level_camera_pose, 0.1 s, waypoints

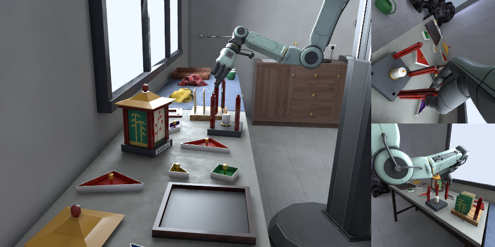R 150 297 1554, -44 89 10, -22 0 -98, 7, tips 19 37 148, 21 72 150, 8 54 76, -13 51 68. Base. Camera 515, 0 30 95, 100 0 0
R538574639456589510478500402007t500500500i500500500m500500500r500500500 B500500500

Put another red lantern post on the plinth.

R538581638456589510477500403000t501506499i501494498m500499501r500499501 B499500500
